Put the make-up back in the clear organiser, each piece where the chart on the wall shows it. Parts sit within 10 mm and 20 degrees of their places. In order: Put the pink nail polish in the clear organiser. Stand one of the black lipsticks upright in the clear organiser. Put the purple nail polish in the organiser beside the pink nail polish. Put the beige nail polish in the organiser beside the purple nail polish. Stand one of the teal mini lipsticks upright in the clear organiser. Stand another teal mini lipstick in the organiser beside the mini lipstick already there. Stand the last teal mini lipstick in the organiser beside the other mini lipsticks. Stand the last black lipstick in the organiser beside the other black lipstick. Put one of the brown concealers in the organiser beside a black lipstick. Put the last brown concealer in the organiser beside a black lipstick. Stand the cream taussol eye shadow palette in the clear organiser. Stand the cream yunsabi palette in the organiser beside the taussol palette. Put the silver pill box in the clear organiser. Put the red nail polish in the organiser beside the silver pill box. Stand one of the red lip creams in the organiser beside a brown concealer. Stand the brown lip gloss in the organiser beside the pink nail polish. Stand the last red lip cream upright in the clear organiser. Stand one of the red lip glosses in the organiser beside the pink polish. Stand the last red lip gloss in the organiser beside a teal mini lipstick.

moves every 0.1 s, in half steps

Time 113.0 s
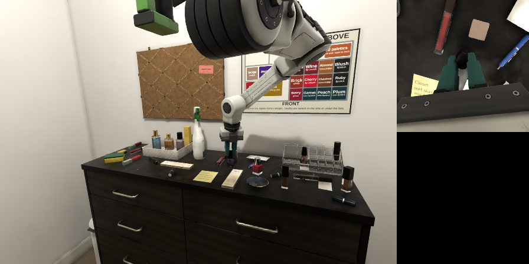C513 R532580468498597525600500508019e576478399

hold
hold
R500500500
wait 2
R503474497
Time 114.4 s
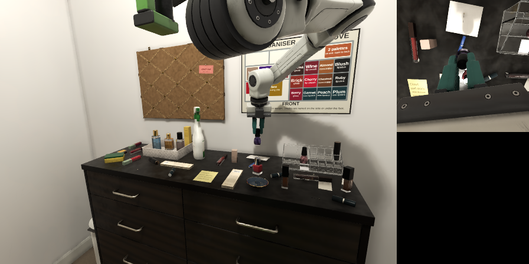C513 R566555465506597525597500477018e588461383

R623474493500528500500
R624482495500528500500
R621490492500524500500
R612504494501516498500
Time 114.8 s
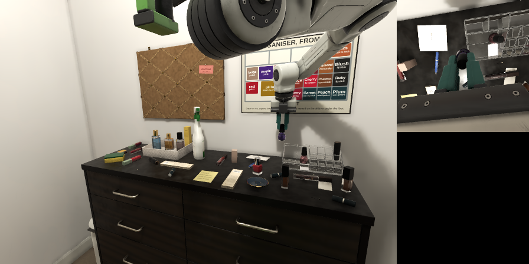C513 R592551464510597523592501460018e593462375

R595516496501510498500
R565526497
R537530497
R514520499
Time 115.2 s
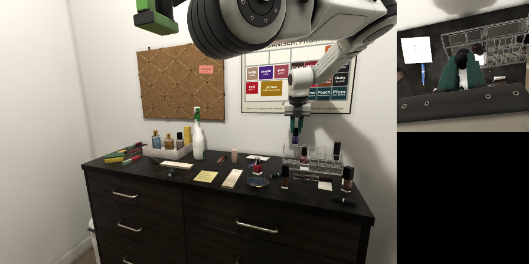C513 R604557464511597523590500457018e595469373

R503508500
hold
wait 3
R497498500
hold
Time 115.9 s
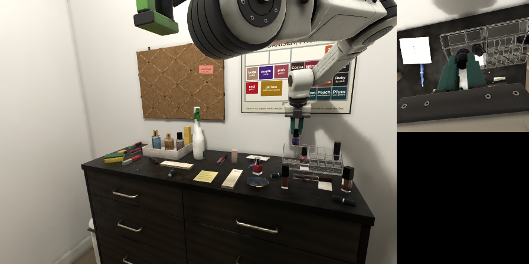C513 R604558464511597523590500457018e595470373

hold
R500498500
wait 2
R501510498500502500500
R503522500
R500534500
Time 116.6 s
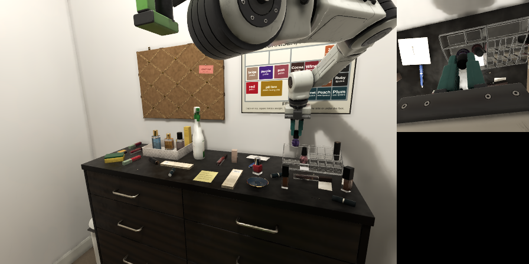C513 R604559464511597523590500456018e595471374

R500540500498500499500
R500546500
R501550498500500500500
R500548497
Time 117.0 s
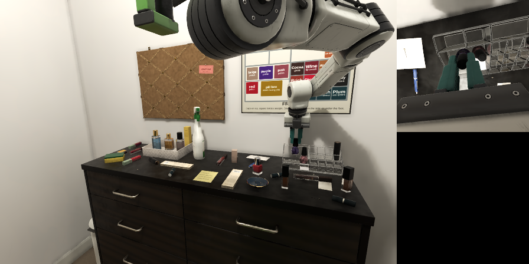C513 R604568464511597522590500456018e594478376

R498540499
R499528502
R500518500
R501508498
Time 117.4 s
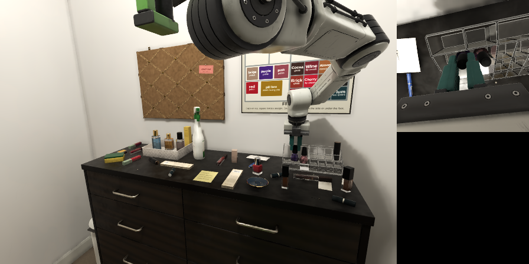C513 R604576464511597523590500456018e593482377

R501504498500500500510
R500502500500500500505
hold
R498500499
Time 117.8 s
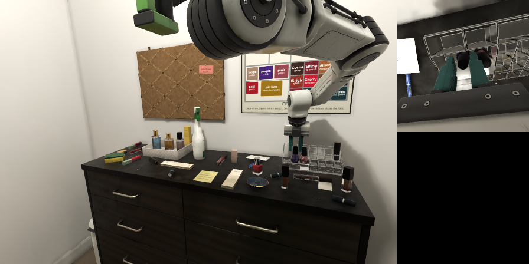C513 R604577464511597523590500456028e593483377

hold
hold
hold
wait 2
R497474495
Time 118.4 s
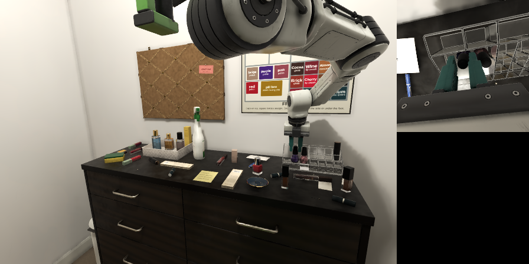C513 R604577464511597523590500456023e593483377

R492448488
R485434487500494500500
R472436493497484500522
R442438504493462502500
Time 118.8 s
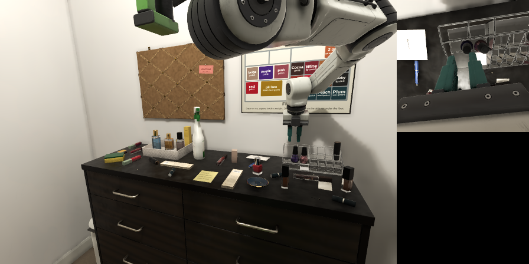C513 R600564462509597523593499464023e595473373

R411442516489440504500
R392456527487424503500
R385470531486416501500
R382482534486414498500
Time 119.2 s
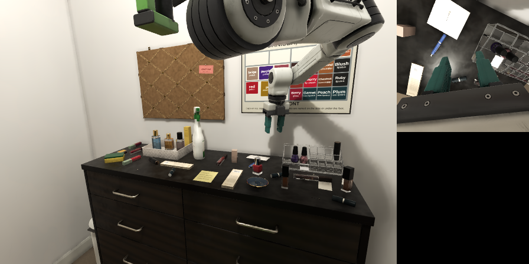C513 R577555467498599515598499520045e592470379

R384490536487414497500
R387498538488414495500
R391504537488414493500
R397512536491418492500
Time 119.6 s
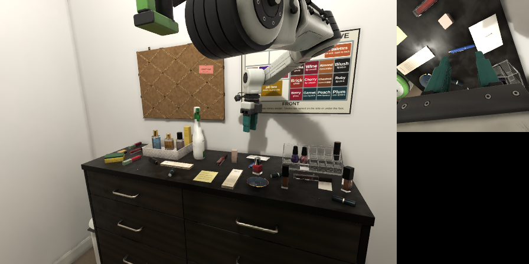C513 R553555475496600503567500574045e580473395

R409520534494428492500
R435528524495448493500
R460530516498468496500
R484520507500484497500
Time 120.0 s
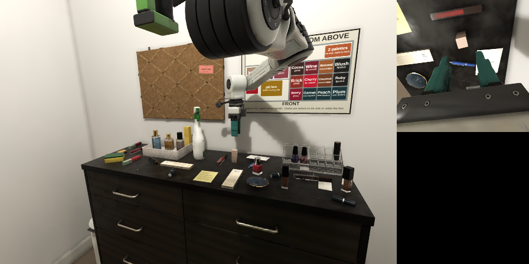C513 R541561480500600500538500592045e568478405

hold
hold
R501500498
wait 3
R501498498
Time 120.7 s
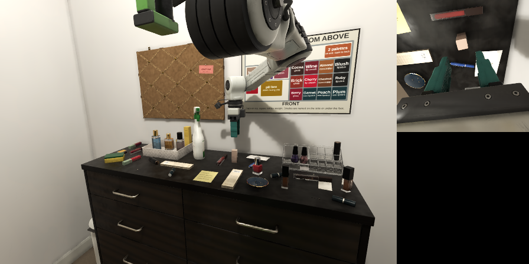C513 R540561480500600500537500593045e567478406

hold
hold
R500500500
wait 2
R498528499500498500500
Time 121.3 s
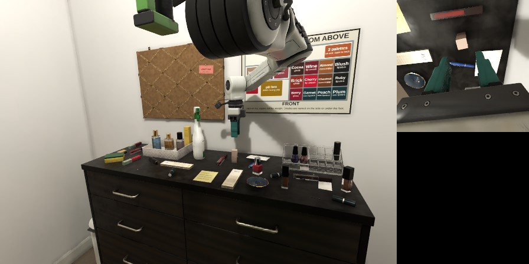C513 R541562480500600500537500593045e568478405

R498558499500496500500
R498578499500496500500
R498578499500496500460
R498566499500498500460
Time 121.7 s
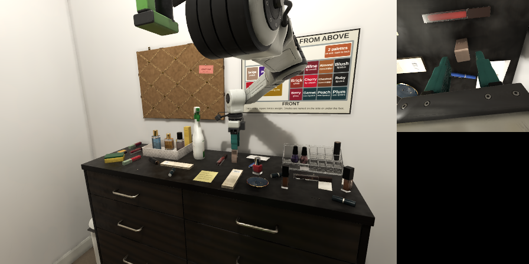C513 R540578479500600499534501594045e565487407

R500546500500500500460
R500524500
R500508500
R500500500500500500462
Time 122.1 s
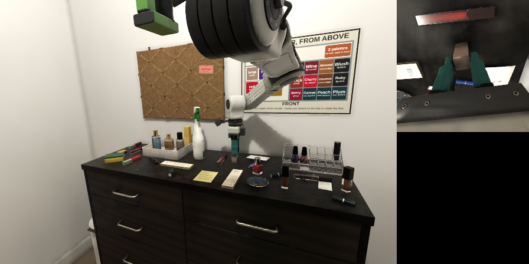C513 R540583479500600500535500594025e563492407

hold
hold
hold
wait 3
R503472500
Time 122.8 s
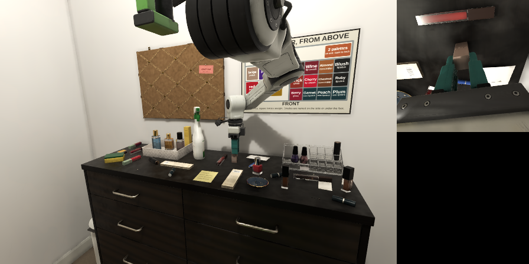C513 R540582479500600499535501594024e563492407

R511444496
R535426490
R562422482
R585426477
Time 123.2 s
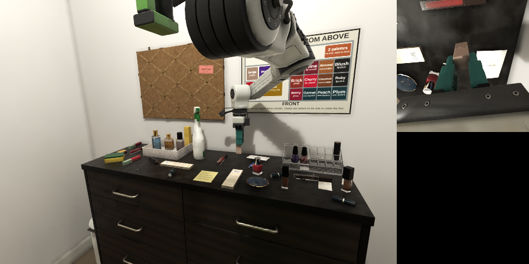C513 R548569478500600500535500594024e570483403

R598434473501502498500
R608448471504504498500
R612456469504504498500e551468446
R618466468506506500500e546478448
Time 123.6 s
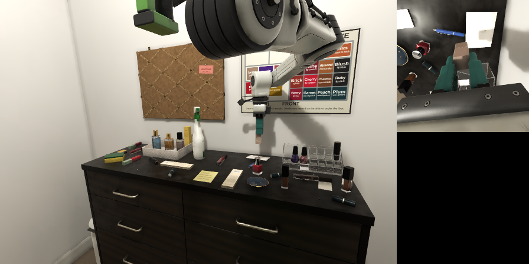C513 R567558473501600502536498593024e582475392

R617478470507508498500e542486447
R610496472508508496500
R593514476509508495500
R561528483507506495500
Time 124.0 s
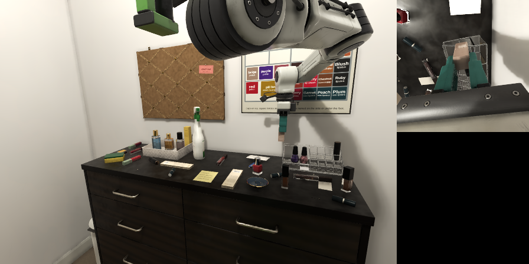C513 R593556466503600508542492590024e590474382

R532534490
R511522499
hold
hold
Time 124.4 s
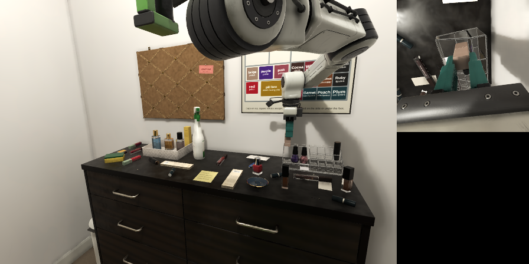C513 R597560465505600509543490590024e591477381

R498498499
hold
R498504499
R498516499503500500500
R498528499
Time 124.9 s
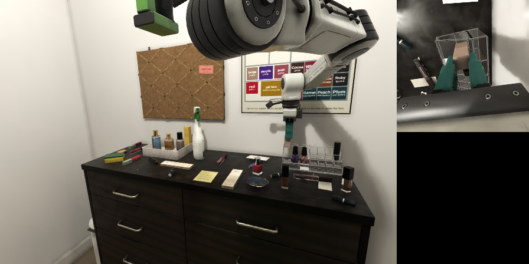C513 R597563465505599510543489590024e591478381

R500536500
R500542500
R500546500
R500544500
